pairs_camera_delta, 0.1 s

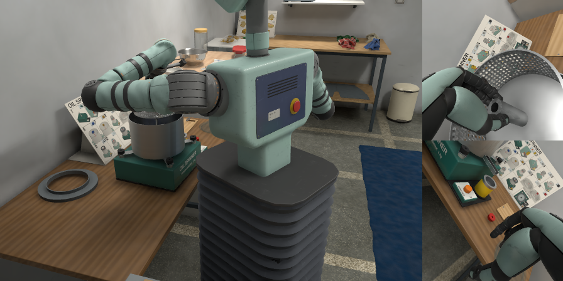R 165 -136 1637, 1 90 43, -100 -1 3, 33, tips 13 8 104, 12 71 105, 5 37 62. L -213 -174 1351, 1 90 43, 69 31 -66, 15, tips 12 -24 104, 19 -53 105, 5 -52 105. Base. Camera 1501, -1 -90 -43

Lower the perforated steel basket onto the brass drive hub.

R: position x=+0 y=+0 z=-1 rotation rx=+0.1 ry=+0.0 rz=+0.0 grip=-1 thumb thumb_x=+0 thumb_y=+0 thumb_z=+0 index index_x=+0 index_y=+0 index_z=+0 middle middle_x=+0 middle_y=-1 middle_z=+0 | L: position x=+0 y=+0 z=+0 rotation rx=+0.3 ry=+0.1 rz=-0.1 grip=-15 thumb thumb_x=+2 thumb_y=-17 thumb_z=-6 index index_x=-2 index_y=+11 index_z=-4 middle middle_x=+0 middle_y=+8 middle_z=-4
